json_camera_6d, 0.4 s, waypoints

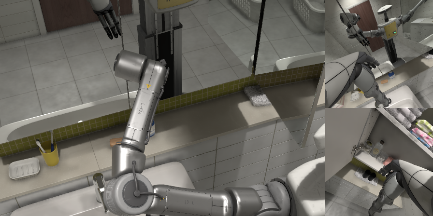R 597 -201 1691, 3 70 71, -25 -69 68, 104, tips 9 -10 133, 25 112 135, 7 113 135, -11 113 131. L -61 -70 1497, 23 61 76, 32 69 -65, 101, tips 9 7 134, 25 -110 135, 7 -111 135, -11 -112 131. Camera 2489, -3 -70 -71
{"right": {"position": [0.597, -0.201, 1.691], "rotation": [-0.967, 0.200, -0.157, -0.253, -0.685, 0.683], "gripper": 0.104, "thumb": [0.009, -0.010, 0.133], "index": [0.025, 0.112, 0.135], "middle": [0.007, 0.113, 0.135], "ring": [-0.011, 0.113, 0.131]}, "left": {"position": [-0.061, -0.070, 1.497], "rotation": [0.918, -0.394, 0.037, 0.322, 0.689, -0.649], "gripper": 0.101, "thumb": [0.009, 0.007, 0.134], "index": [0.025, -0.110, 0.135], "middle": [0.007, -0.111, 0.135], "ring": [-0.011, -0.112, 0.131]}}

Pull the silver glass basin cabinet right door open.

{"right": {"position": [0.597, -0.201, 1.691], "rotation": [-0.967, 0.200, -0.156, -0.253, -0.686, 0.682], "gripper": 0.104, "thumb": [0.009, -0.010, 0.133], "index": [0.025, 0.112, 0.135], "middle": [0.007, 0.113, 0.135], "ring": [-0.011, 0.113, 0.131]}, "left": {"position": [-0.054, -0.052, 1.520], "rotation": [0.783, -0.607, -0.136, 0.412, 0.671, -0.617], "gripper": 0.101, "thumb": [0.009, 0.008, 0.133], "index": [0.025, -0.109, 0.135], "middle": [0.007, -0.110, 0.135], "ring": [-0.011, -0.110, 0.131]}}
